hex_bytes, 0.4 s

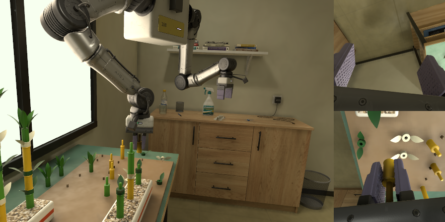R -87 273 792, 0 100 0, -100 0 -5, 17. L 322 133 1241, 0 100 0, -60 0 -80, 94. Base. Camera 441, 1 18 98, 100 -4 0

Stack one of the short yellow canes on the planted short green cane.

BC27CA70E81A802831FFF800800800800800800000800800800
